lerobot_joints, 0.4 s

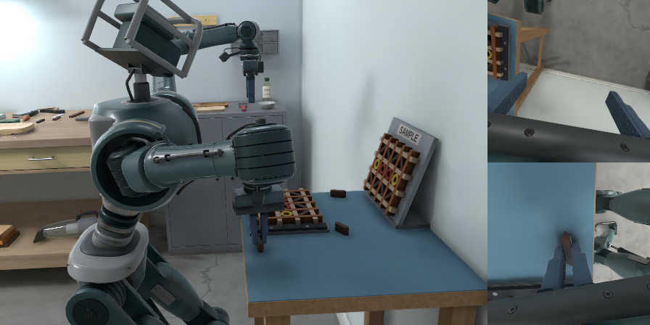R joints 109 41 -110 137 94 -75 -7, 291 -128 27, 0 0 -100, -99 -16 0, 11. L joints 14 129 6 108 133 -98 18, 307 394 281, 0 0 -100, 0 100 0, 110. Torso joints 326. Base. Camera 235 -1035 491, 3 96 -29, 100 -4 -3
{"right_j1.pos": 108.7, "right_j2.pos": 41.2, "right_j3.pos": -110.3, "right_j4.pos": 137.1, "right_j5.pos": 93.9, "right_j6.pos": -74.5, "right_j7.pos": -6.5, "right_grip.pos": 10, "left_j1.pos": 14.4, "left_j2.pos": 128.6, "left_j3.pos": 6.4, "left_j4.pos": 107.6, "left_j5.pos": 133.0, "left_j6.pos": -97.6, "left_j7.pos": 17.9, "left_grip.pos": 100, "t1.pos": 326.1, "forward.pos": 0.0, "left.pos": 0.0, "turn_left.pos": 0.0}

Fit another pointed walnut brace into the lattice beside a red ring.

{"right_j1.pos": 112.4, "right_j2.pos": 39.1, "right_j3.pos": -104.6, "right_j4.pos": 134.6, "right_j5.pos": 102.9, "right_j6.pos": -78.1, "right_j7.pos": -10.4, "right_grip.pos": 0, "left_j1.pos": 14.3, "left_j2.pos": 128.5, "left_j3.pos": 6.4, "left_j4.pos": 107.5, "left_j5.pos": 132.9, "left_j6.pos": -97.6, "left_j7.pos": 17.8, "left_grip.pos": 100, "t1.pos": 326.0, "forward.pos": 0.0, "left.pos": -0.2, "turn_left.pos": 0.0}
